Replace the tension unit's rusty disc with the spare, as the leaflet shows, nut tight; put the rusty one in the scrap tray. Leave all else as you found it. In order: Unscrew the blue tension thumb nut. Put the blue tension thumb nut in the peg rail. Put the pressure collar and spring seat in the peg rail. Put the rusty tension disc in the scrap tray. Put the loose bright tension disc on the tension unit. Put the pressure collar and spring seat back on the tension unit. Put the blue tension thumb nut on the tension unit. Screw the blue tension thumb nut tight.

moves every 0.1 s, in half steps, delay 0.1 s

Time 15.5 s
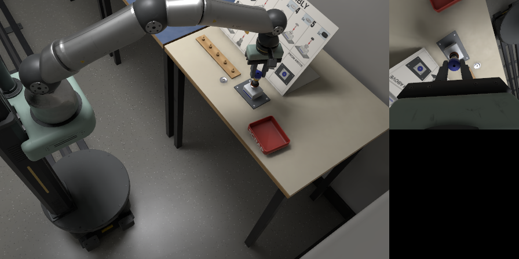C558 R564733449500600500403500475028e477655430

R498500501500384500500
R498500501500384500500
R498500501500392500500
R498500501500434500500
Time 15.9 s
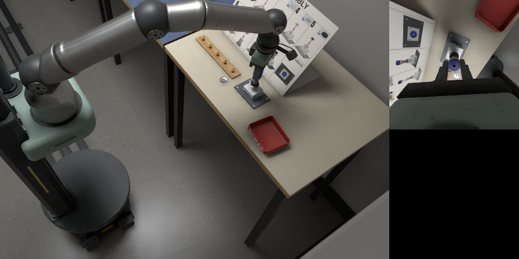C558 R564733449500600500459500409028e478656425

hold
hold
hold
R498500501500524500510
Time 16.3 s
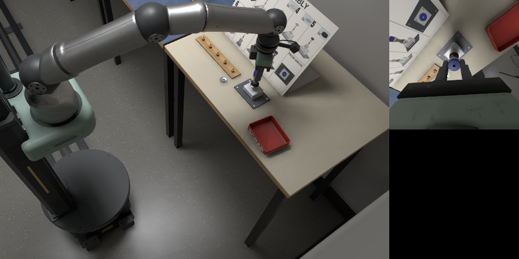C558 R564733449500600500487500401028e479656424

R498500501500552500508
R500498500500580500500
R500500500502604499500
R500500500500614500500
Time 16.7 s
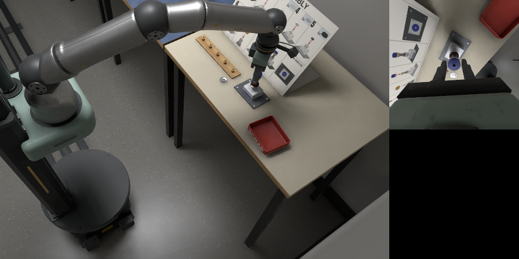C558 R564733449500600500452500412036e478656426

R500500500500616500500
R500500500500616500500
R500500500500616500500
R500500500500616500500
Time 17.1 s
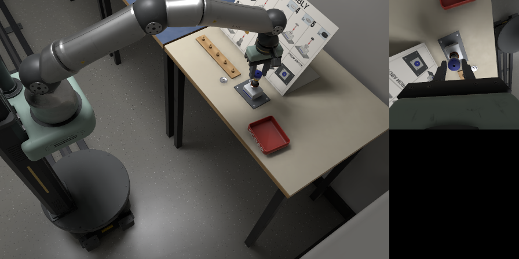C558 R564733449500600500402500482036e477655430

R500500500500616500500
R500498500500616500500
R500500500500614500500
R500500500500614500500
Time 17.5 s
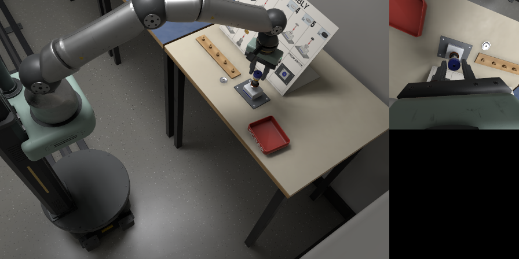C558 R564733449500600500425500566036e476655435

R500500500500616500500e497504528
R500502500500616500500
R498502501500616500500
R500500500500616500500
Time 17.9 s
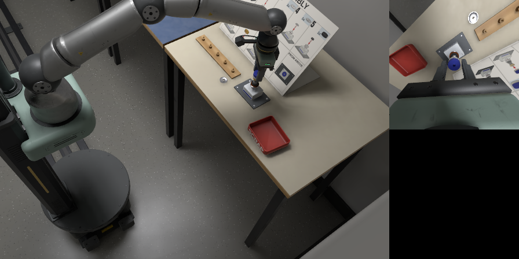C558 R564733449500600500504500600036e475656440

R500500500500614500500
R500500500500614500500
R500500500500616500500
R500500500500616500500
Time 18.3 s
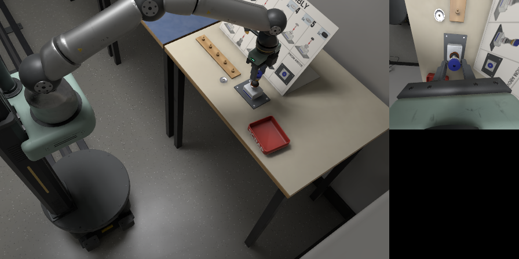C558 R564733449500600500581500559036e475657444

R500500500500616500500
R500500500499614498500
R500500500499606498500
R500500500500566500500
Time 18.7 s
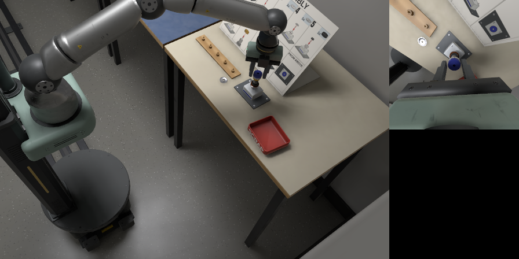C558 R564733449500600500597500474036e474659449

R500500500500522500500
hold
hold
R500502500500476500464
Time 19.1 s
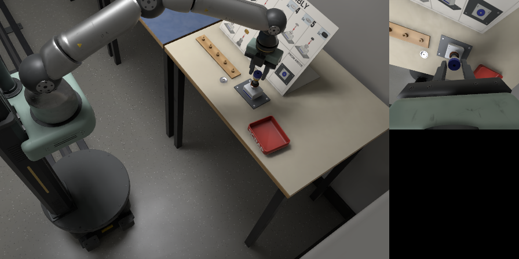C558 R563733449500600500585500447036e474659450

R500500500500450500500
R502500499500420500500
R500498500501396502500
R500498500501386502500
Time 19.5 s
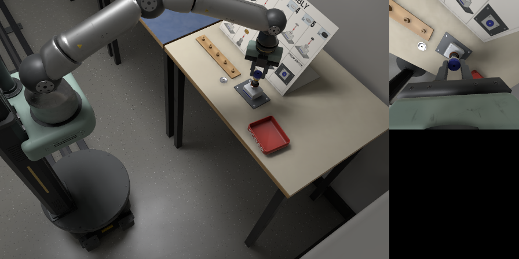C558 R564733449500600500598500481029e474658448

R500498500500384500500
R500498500500384500500e503496486
R500498500501384502500
R500498500501384502500
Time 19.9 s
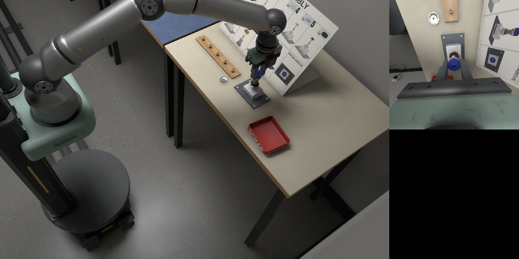C558 R564733449500600500576500564029e475657444

R500498500500384500500
R500498500500386500500
R500498500500386500500
R500498500500384500500
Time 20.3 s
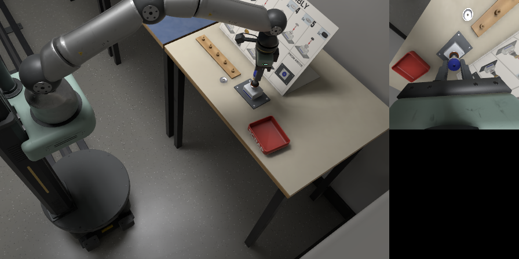C558 R564733449500600500498500600029e476656439

R500498500500384500500
R500498500500384500500
R500498500500384500500
R500498500500384500500
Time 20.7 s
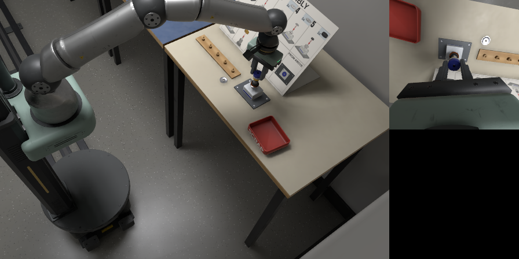C558 R564733449500600500420500560029e476655435

R500498500500384500500
R500498500500384500500
R500498500500384500500
R500498500500384500500
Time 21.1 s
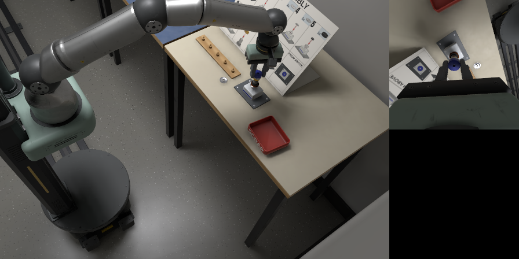C558 R564733449500600500403500475029e477655430

R500498500500386500500
R500498500500386500500
R500498500500392500500
R500498500501434502500
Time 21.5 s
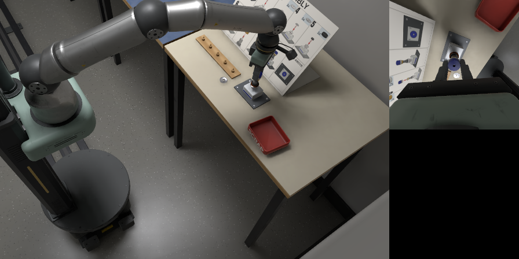C558 R564733449500600500458500409029e478656425

R500498500501478502500
hold
hold
R500498500500524500510
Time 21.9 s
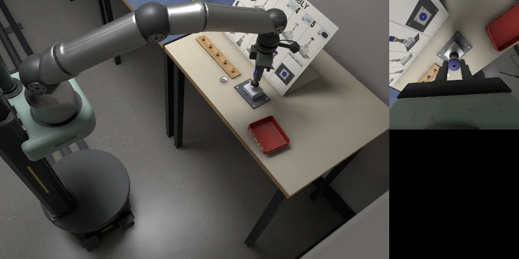C558 R564733449500600500487500401029e479657424

R500498500500552500507
R498500501500580500500
R500502500500604500500
R500502500500614500500
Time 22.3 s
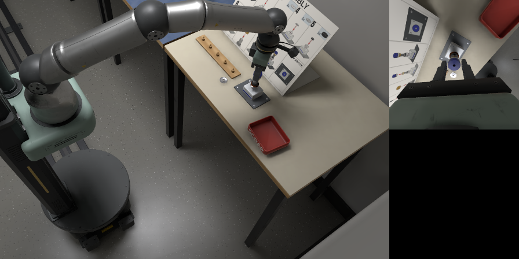C558 R564733449500600500452500413036e478656426

R500500500500614500500
R500500500500614500500
R500500500500616500500
R500500500500616500500
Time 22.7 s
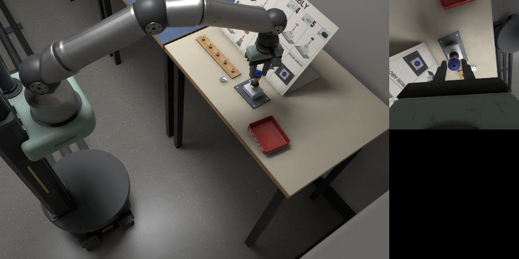C558 R564733449500600500402500482036e477655430

R498500501500616500500
R498500501500616500500
R500500500500614500500
R500500500500614500500
